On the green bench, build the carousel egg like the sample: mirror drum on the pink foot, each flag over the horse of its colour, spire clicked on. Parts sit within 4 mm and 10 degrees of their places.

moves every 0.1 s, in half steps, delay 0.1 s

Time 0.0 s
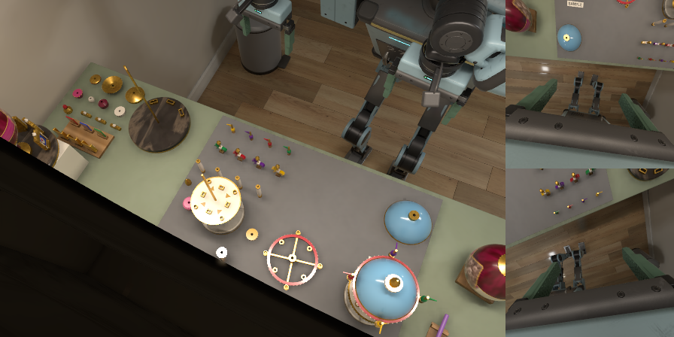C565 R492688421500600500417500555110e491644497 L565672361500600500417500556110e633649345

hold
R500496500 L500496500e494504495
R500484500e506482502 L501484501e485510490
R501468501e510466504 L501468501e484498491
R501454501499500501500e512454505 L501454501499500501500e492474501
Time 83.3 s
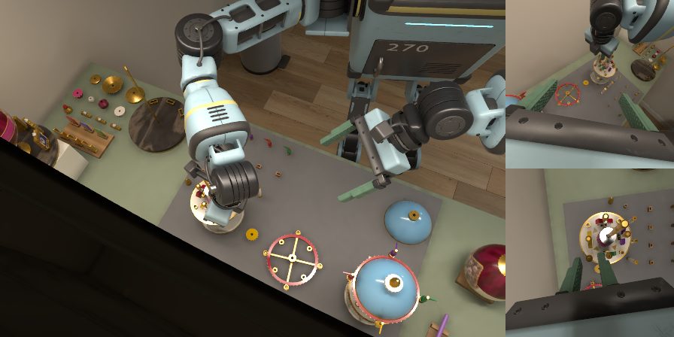C565 R461715326467594509529500596028e458657395 L522675330425564485480500598110e640647342

R537486552500446500500
R541510563501434501500e466504569
R542520564500432500500e468510573
R544526565500430500500e472520571
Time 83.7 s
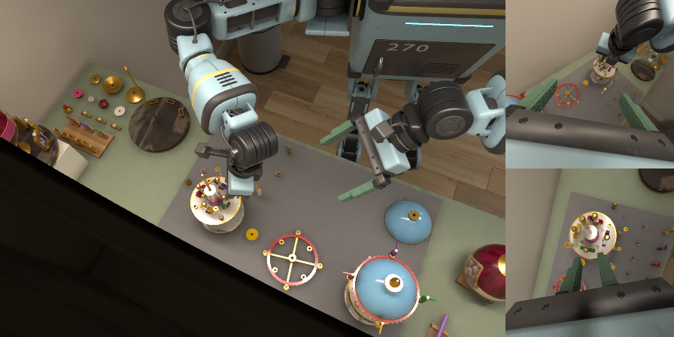C565 R469712338466594495488500599028e452656406 L522675330425564485480500598110e640647342

R544532565500430500500e475524574
R543548560501446499500
R543566551501470499500
R532580531
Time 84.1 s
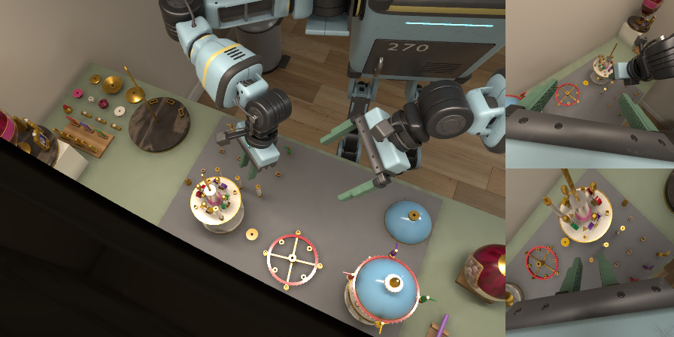C565 R479721351471594481446501584028e447661421 L522675331424564485480500598110e640647342

R514574499500498500500
R502562480
R496544475
R496526480
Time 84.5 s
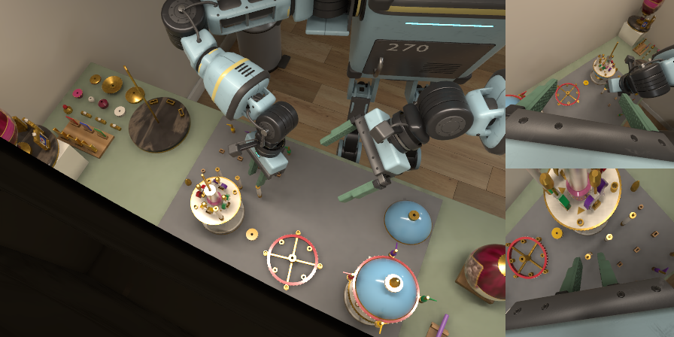C565 R482736351472594481444500583028e447665419 L522675330425564485480500598110e640647342

R498510490
hold
hold
R501514501
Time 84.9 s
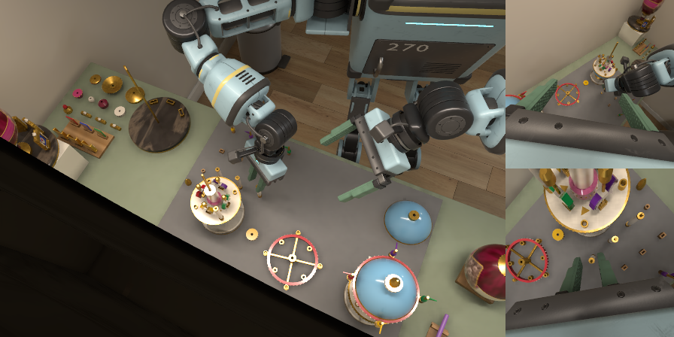C565 R481738349472594480444501583028e448666417 L522675330425564485480500598110e640647342

R501528501
R500538500501500501500e502506489
R500540500e503506487
R500534500e502508491
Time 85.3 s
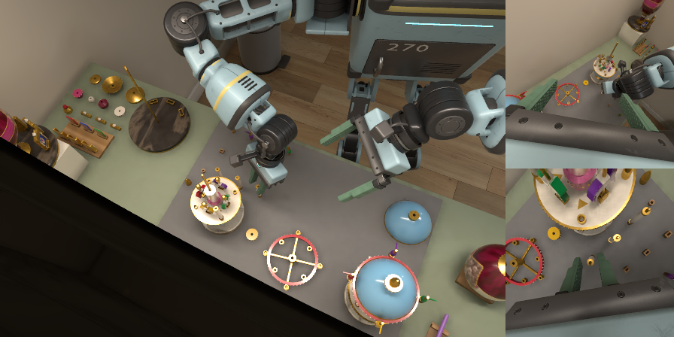C565 R481744349472594481444500583028e448667415 L522675330425564485480500598110e640647342

R500524500e502502491
R500514500e501502496
hold
hold
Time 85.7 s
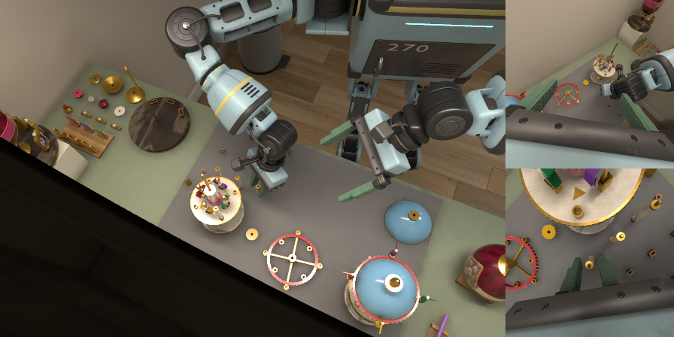C565 R481749349472594481444500583028e449668413 L522675330425564485480500598110e640647342

hold
R500500500500500500480
hold
hold
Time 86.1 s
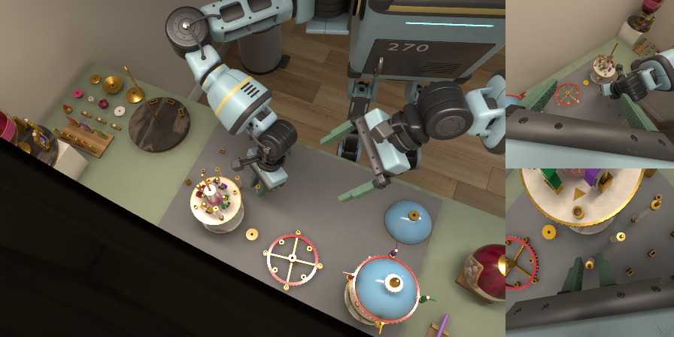C565 R481749349472594481444500583017e449668413 L522675330425564485480500598110e640647342

hold
R500496500
R500482500500500500496
R500464500500498500500
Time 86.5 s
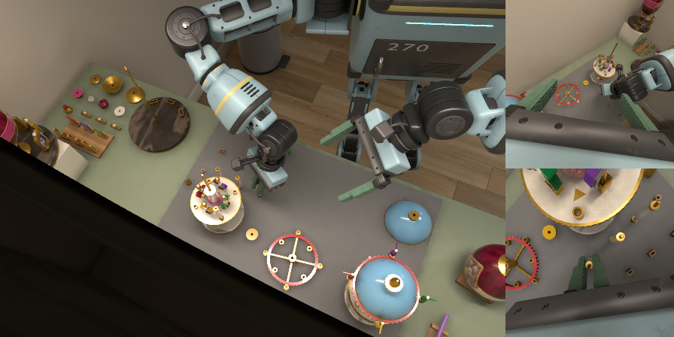C565 R481748349472594481444500583011e449668413 L522675330425564485480500598110e640647342

R503444500500484500500
R501428499500468500500
R497420495500450500500
R488416489500442500500
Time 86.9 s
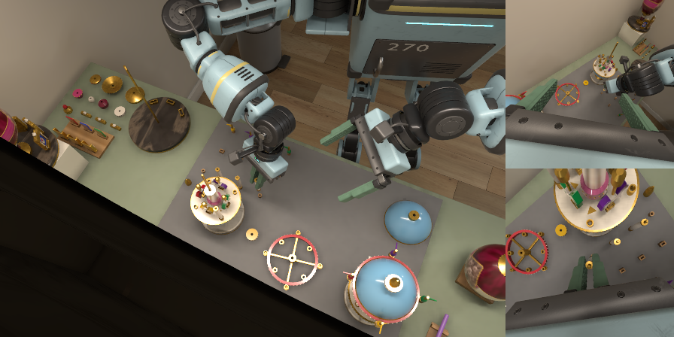C565 R481735349475594476431500572011e447666419 L522675330425564485480500598110e640647342

R471420485501448499500
R455428479501462499500
R449444476500480500500
R450460478
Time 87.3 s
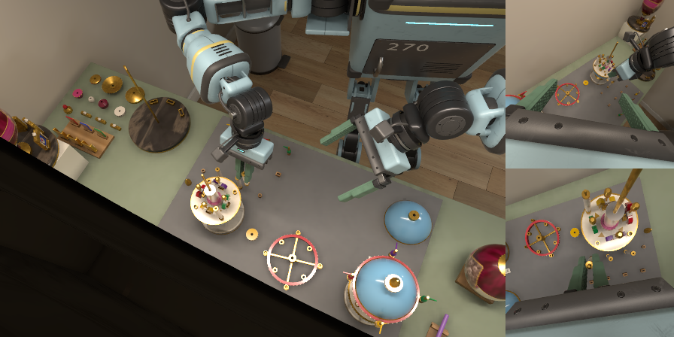C565 R474718345485594469411501545011e445664429 L522675330425564485480500598110e640647342

R464484484
R477506490
R488512495
hold
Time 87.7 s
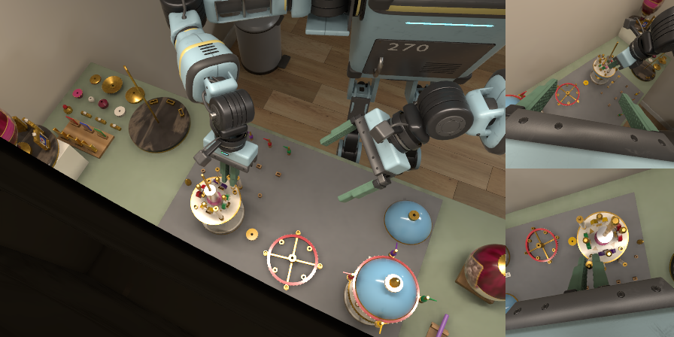C565 R467716342485594469410500544011e445664430 L522675330425564485480500598110e640647342

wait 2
R501502499
R503504497
R505508497501500499500
R504510498
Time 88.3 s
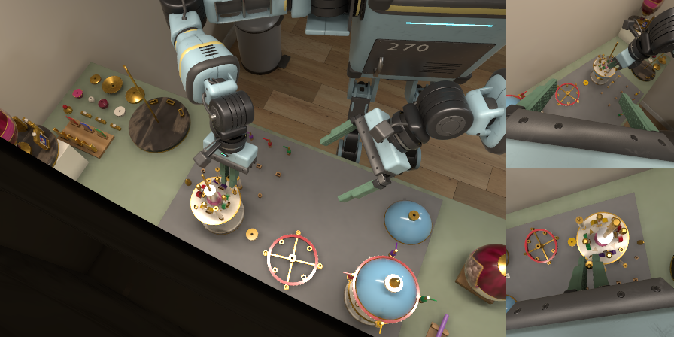C565 R467717341485594469410500545011e445664430 L522675330425564485480500598110e640647342

R500510500
R499510501
R499510501
R500510500
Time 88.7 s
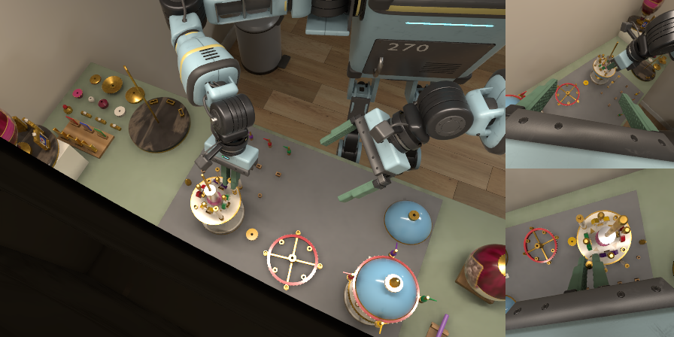C565 R468719341485594470410500545011e445664429 L522675330425564485480500598110e640647342

R500510500
R500510500
R500508500
hold
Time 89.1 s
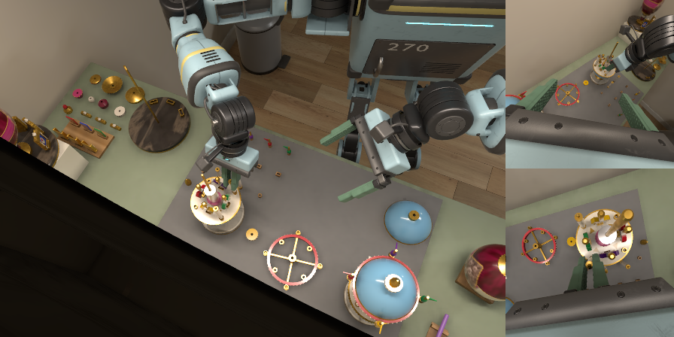C565 R468721341485594470410500544011e445664429 L522675330425564485480500598110e640647342

hold
R500500500500500500510
R500500500500500500503
hold
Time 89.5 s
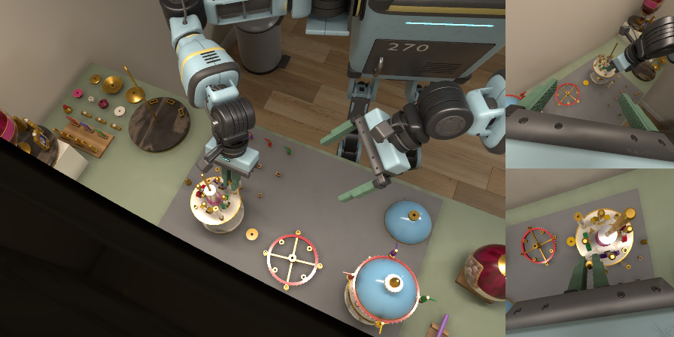C565 R468721341485594470410500544018e445665429 L522675330425564485480500598110e640647342

hold
hold
hold
hold
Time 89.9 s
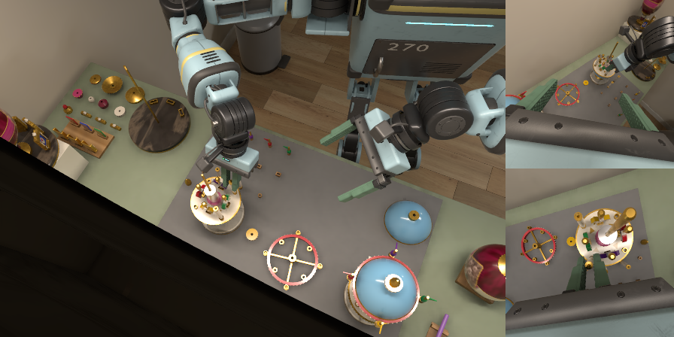C565 R468721341485594470410501545014e445665429 L522675330425564485480500598110e640647342

hold
hold
hold
hold
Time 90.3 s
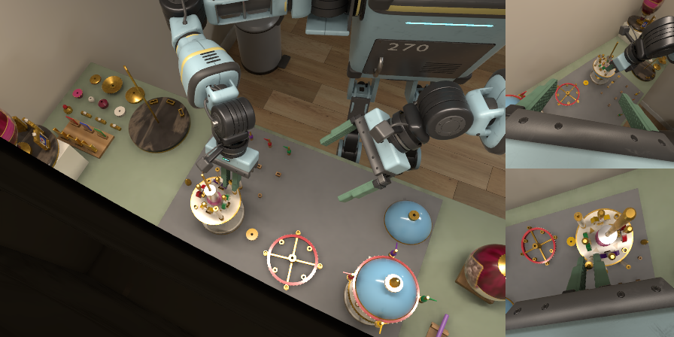C565 R468721341485594470410501545014e445665429 L522675330425564485480500598110e640647342

hold
hold
hold
hold
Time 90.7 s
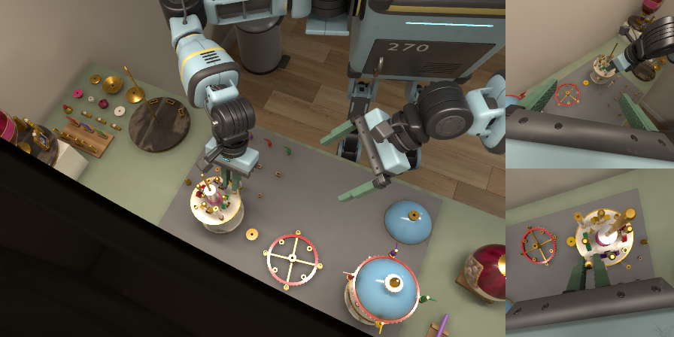C565 R468721341485594470410501545014e445665429 L522675330425564485480500598110e640647342

hold
hold
hold
hold
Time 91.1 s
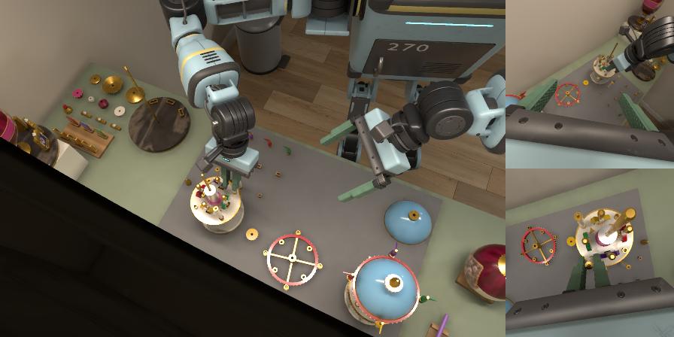C565 R468721341485594470410501544014e445665429 L522675330425564485480500598110e640647342

hold
hold
hold
hold
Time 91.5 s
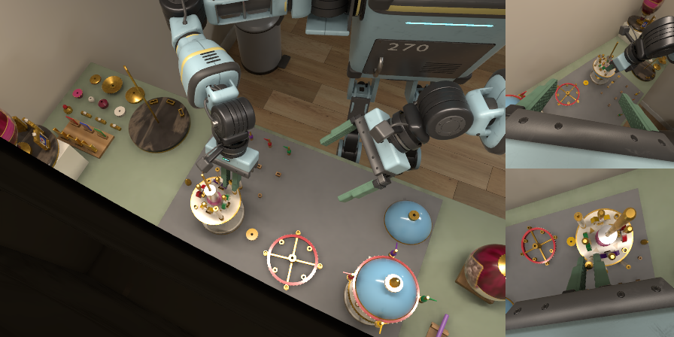C565 R468721341485594470410501544014e445665429 L522675330425564485480500598110e640647342

hold
hold
hold
hold
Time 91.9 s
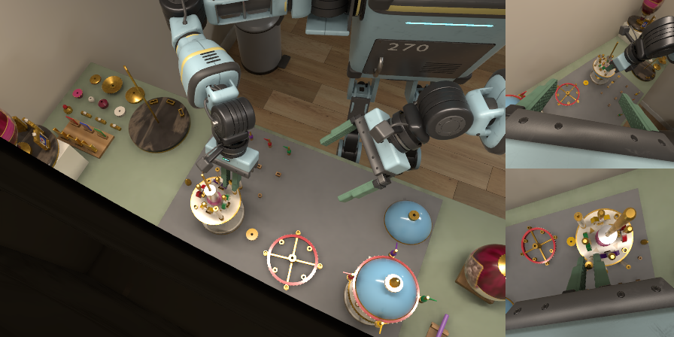C565 R468721341485594470410501544014e445665429 L522675330425564485480500598110e640647342

hold
hold
hold
hold
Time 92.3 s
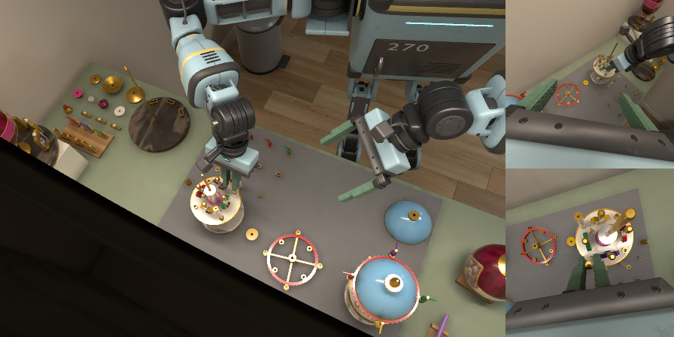C565 R468721341485594470410501545014e445665429 L522675330425564485480500598110e640647342

R500500500500500500514
hold
hold
hold
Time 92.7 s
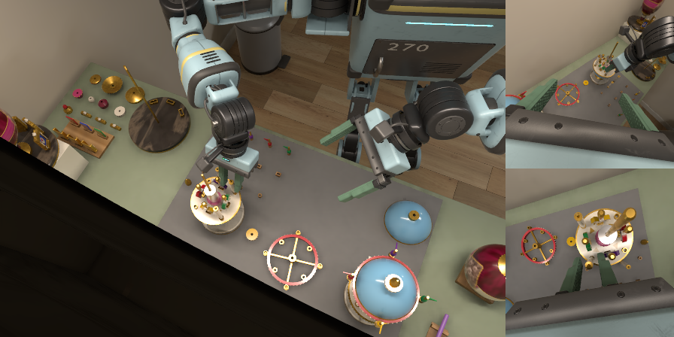C565 R468721341485594470410501545028e445665429 L522675330425564485480500598110e640647342

R501498501
R502484504e500490500
R502466507
R507450517
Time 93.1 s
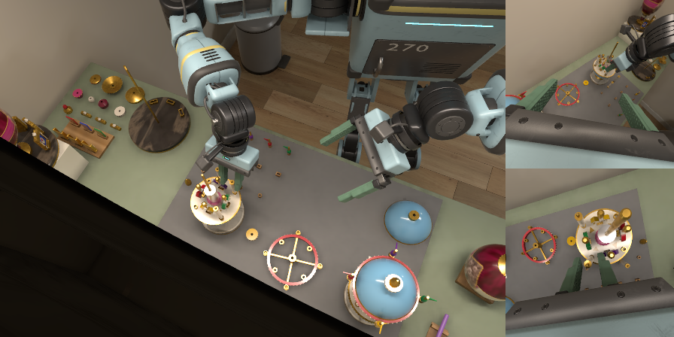C565 R468719342485594470410500545028e445664429 L522675330425564485480500598110e640647342

R512450532
R518492556
R518542570
R509578559
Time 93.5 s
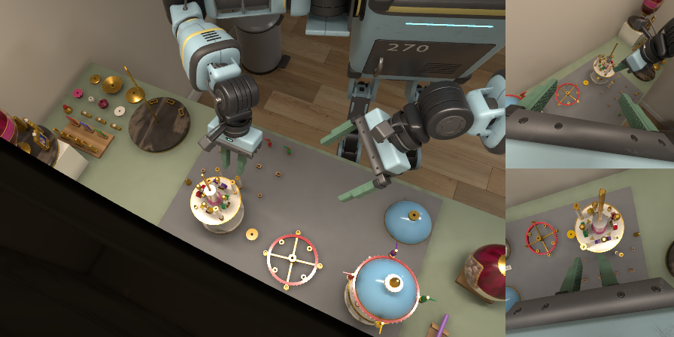C565 R471714351485594470410500545028e445664435 L522675330425564485480500598110e640647342

R498588536
R488582513499498501500
R483570498
R484552491500500500500
